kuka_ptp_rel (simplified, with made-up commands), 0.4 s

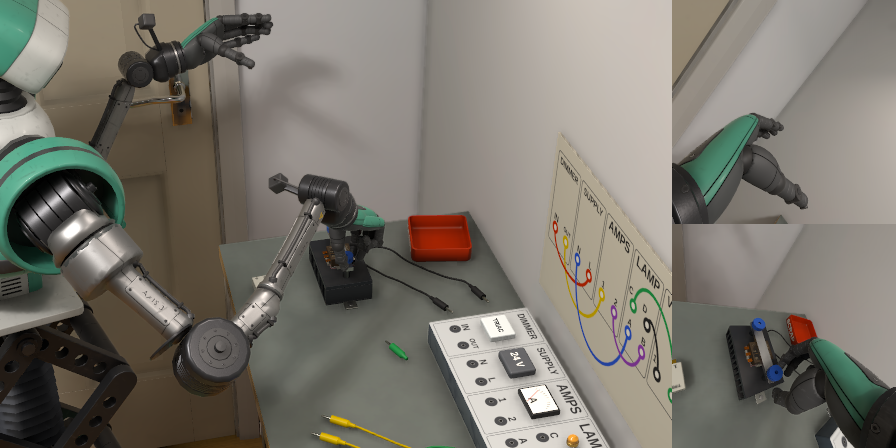R joints 34 49 -26 110 54 -74 7, 516 -221 91, -1 -1 -100, 89 45 -1, 26, tips 14 28 124, 24 71 126, 6 67 125, -10 40 66, -21 39 60. L joints 14 -10 -7 138 -2 -52 67, 522 112 362, 74 -67 -8, -66 -70 -27, 96, tips 15 12 123, 21 -106 124, 4 -106 125, -13 -107 122, -28 -104 102. Torso joints 283. Camera -300 -1540 1242, 42 70 -57, 86 -51 0

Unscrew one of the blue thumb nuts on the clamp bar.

R: PTP_REL {A1 0.99, A2 -1.51, A3 -1.24, A4 -0.18, A5 -1.39, A6 -0.55, A7 1.00}
R: GRIP(25.4)
R: SET_index({index_x 1.0, index_y -0.3, index_z -0.5})
L: PTP_REL {A1 0.02, A2 -0.09, A3 -0.15, A4 -0.05, A5 -0.19, A6 0.01, A7 0.00}
